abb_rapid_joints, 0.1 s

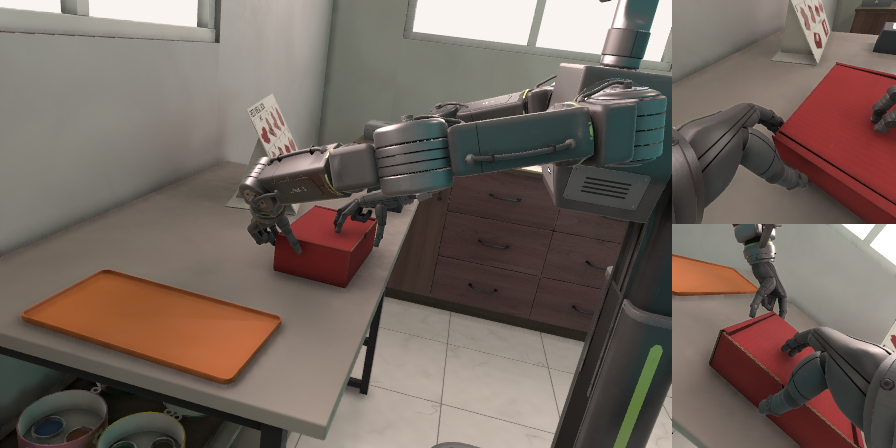R joints 70 28 -103 120 12 -75 103, 456 17 881, 19 20 -96, 97 13 21, 73, tips 12 -2 104, 20 82 105, 6 84 105, -8 33 55, -18 33 50. L joints 78 33 -102 63 131 -45 -15, 583 105 865, -42 -36 -83, -80 59 15, 64, tips 12 -1 105, 20 -77 105, 5 -78 105, -8 -34 55, -18 -33 50. Torso joints 734. Base. Camera 281 1012 1261, 21 -92 -34, -96 -26 12
T_ROB_R: MoveAbsJ [69.8,27.9,-102.8,120.1,11.7,-75.4,102.8], vmax, fine, tool0;
T_ROB_R: g_MoveTo 72.6;
T_ROB_R: Set_thumb [12.4,-2.5,104.4];
T_ROB_R: Set_index [20.3,81.7,104.9];
T_ROB_R: Set_middle [5.7,83.7,104.6];
T_ROB_R: Set_ring [-8.4,33.5,55.3];
T_ROB_R: Set_little [-18.3,32.7,49.5];
T_ROB_L: MoveAbsJ [77.7,32.6,-102.5,63.1,130.6,-44.8,-15.4], vmax, fine, tool0;
T_ROB_L: g_MoveTo 64.4;
T_ROB_L: Set_thumb [12.0,-0.7,104.8];
T_ROB_L: Set_index [19.9,-77.4,105.0];
T_ROB_L: Set_middle [5.3,-78.0,105.3];
T_ROB_L: Set_ring [-8.2,-34.2,55.0];
T_ROB_L: Set_little [-18.1,-32.9,50.0];
Set_torso [734.4];
Set_base [0.0,0.0,0.0];

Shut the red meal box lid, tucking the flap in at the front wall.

T_ROB_R: MoveAbsJ [69.8,27.9,-102.8,120.0,12.0,-75.2,102.6], vmax, fine, tool0;
T_ROB_R: g_MoveTo 66.7;
T_ROB_R: Set_thumb [12.5,0.5,104.5];
T_ROB_R: Set_index [20.3,77.6,105.4];
T_ROB_R: Set_middle [5.7,76.8,105.6];
T_ROB_R: Set_ring [-8.0,33.5,54.8];
T_ROB_R: Set_little [-18.1,32.7,49.5];
T_ROB_L: MoveAbsJ [78.0,32.6,-102.5,63.0,130.5,-45.0,-15.3], vmax, fine, tool0;
T_ROB_L: g_MoveTo 62.6;
T_ROB_L: Set_thumb [12.6,-2.7,104.8];
T_ROB_L: Set_index [19.9,-77.2,104.6];
T_ROB_L: Set_middle [5.2,-75.1,105.3];
T_ROB_L: Set_little [-17.9,-32.9,50.1];
